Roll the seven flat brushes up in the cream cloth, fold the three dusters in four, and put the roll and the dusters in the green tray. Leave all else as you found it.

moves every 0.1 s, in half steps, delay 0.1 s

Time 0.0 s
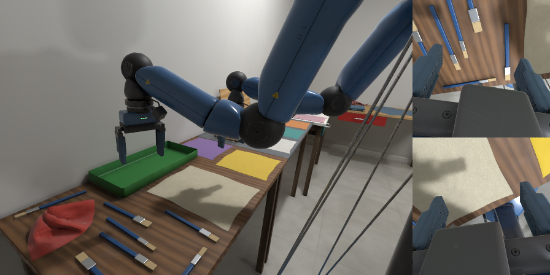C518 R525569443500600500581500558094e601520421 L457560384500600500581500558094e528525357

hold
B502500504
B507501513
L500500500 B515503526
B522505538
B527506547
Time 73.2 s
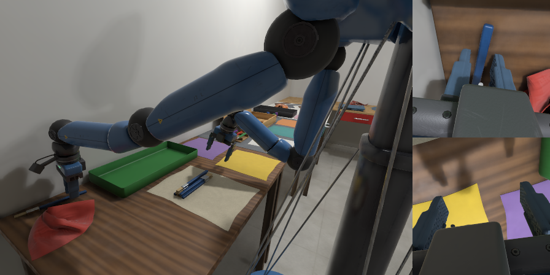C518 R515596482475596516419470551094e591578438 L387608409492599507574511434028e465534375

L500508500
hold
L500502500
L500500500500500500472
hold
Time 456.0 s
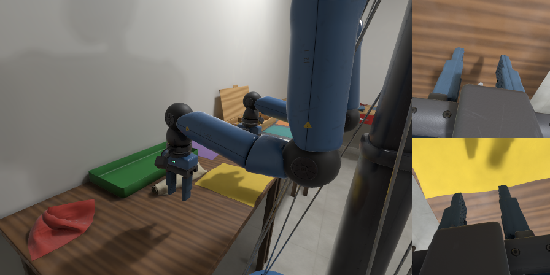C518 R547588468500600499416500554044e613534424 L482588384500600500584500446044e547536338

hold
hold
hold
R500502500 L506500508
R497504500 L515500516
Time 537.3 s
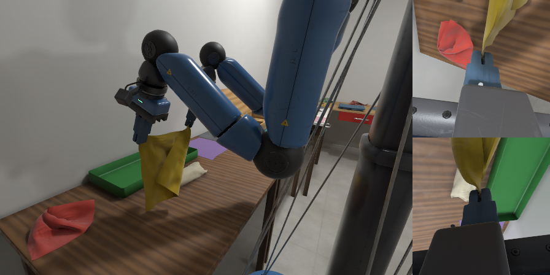C518 R485546424471594518405469508003e568532430 L457545380471594518579534449002e535537346

R500498500510466493500
R501500502511464492500
R501500502512464493500
R501500502511466494500
R500500500511468494500
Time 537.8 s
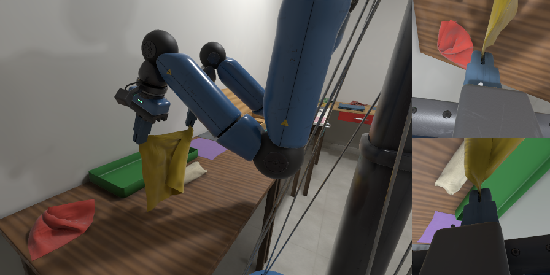C518 R485546425471594519407477473003e568532430 L457545380471594518579534449002e535537346

R501500502510468493500
R501498502510468493500
R501498502511468494500
R501500502511466494500
R501500502510466493500
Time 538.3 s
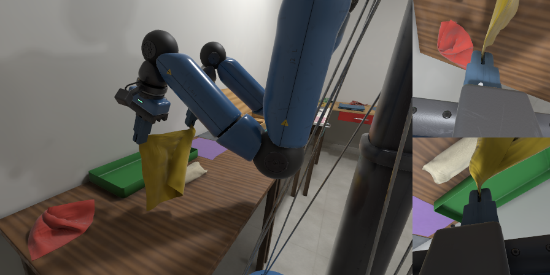C518 R485546425471594518419486444003e568532430 L457545380471594519579534449002e535537346

R501500502511466492500
R502500503512466493500
R502500503512466493500
R502500503511466492500
R505500504511466492500
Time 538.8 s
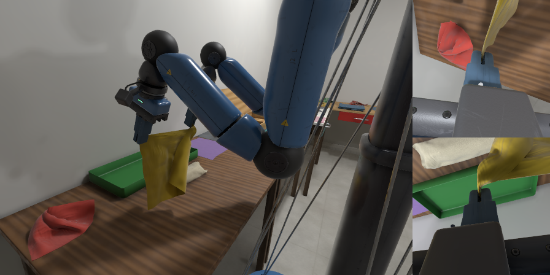C518 R485545425470594517444498417003e568532430 L457545380471594519579534449002e535537346

R505502506512468493500
R505502506512468493500
R506502505513470490500
R506502505511472492500
R505502506511476492500 L495498494
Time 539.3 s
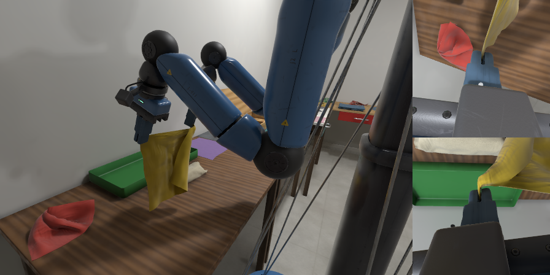C518 R485545424470594517471508405003e569533430 L457546381472594519579534449002e535537346

R506502508511478492500
R506502508510480493500
hold
R507504510505498496500
hold
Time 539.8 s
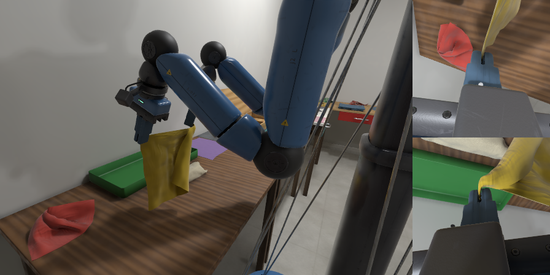C518 R485545424470594517484512402003e569533430 L457546381472594520579534449002e535537346

hold
R508502507
hold
hold
hold
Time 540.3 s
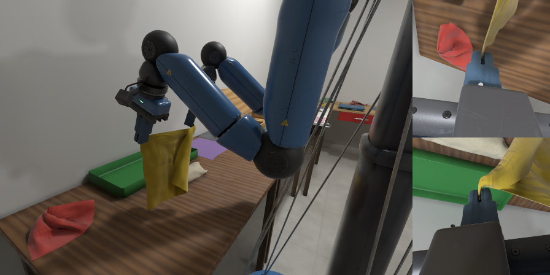C518 R485545424469594517484512402003e569533430 L457546381472594520579534449002e535537346

hold
hold
hold
hold
hold
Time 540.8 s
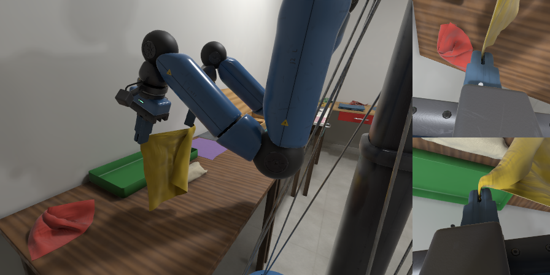C518 R485545424469594517484512402003e569533430 L457546381472594520579534449002e535537346

hold
hold
hold
hold
hold
hold
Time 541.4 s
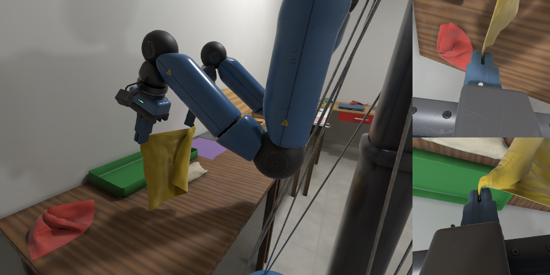C518 R485545424469594517484512402003e569533430 L457546381472594520579534449002e535537346

hold
hold
hold
hold
hold
R502504503
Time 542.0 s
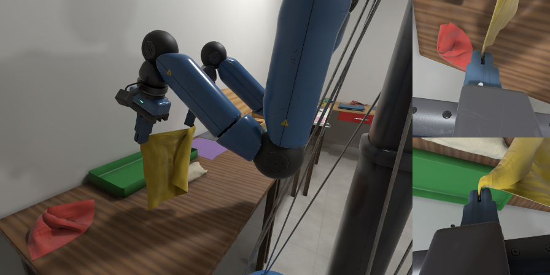C518 R485545424469594517484512402003e569533430 L457546381472594520579534449002e535537346

R498504494
R492502483
R488500477
R487500480
R490500483
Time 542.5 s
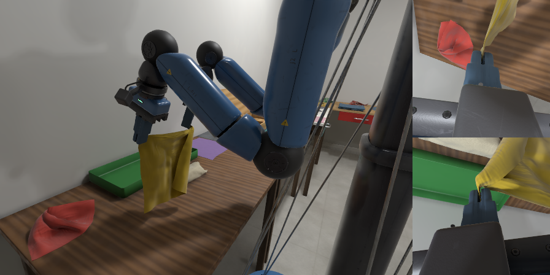C518 R482546420471594519484514402003e565531428 L456545380471594518579534449002e535537346

R494500489
hold
hold
hold
hold
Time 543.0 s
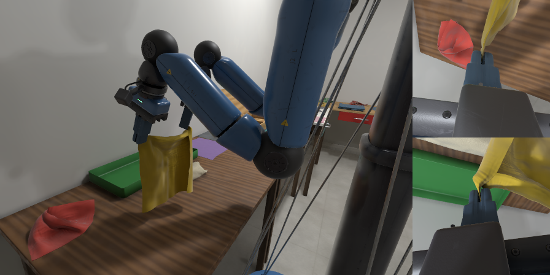C518 R481546418471594518484514402003e564531427 L456545380471594518579534449002e535537346

hold
hold
hold
hold
hold
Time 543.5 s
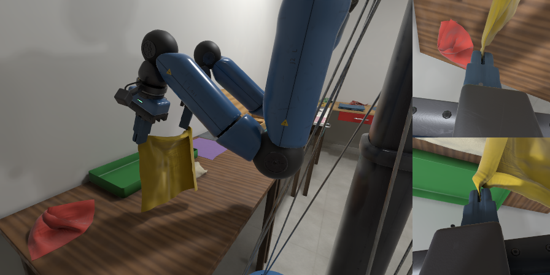C518 R481546418471594518484514402003e564531427 L456545380471594518579534449002e535537346

hold
hold
hold
hold
hold
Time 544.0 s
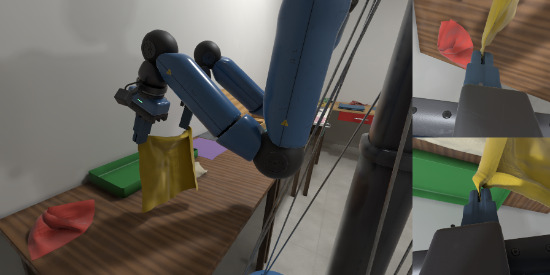C518 R481546418471594518484514402003e564531427 L456545380471594518579534449002e535537346

hold
hold
hold
hold
hold
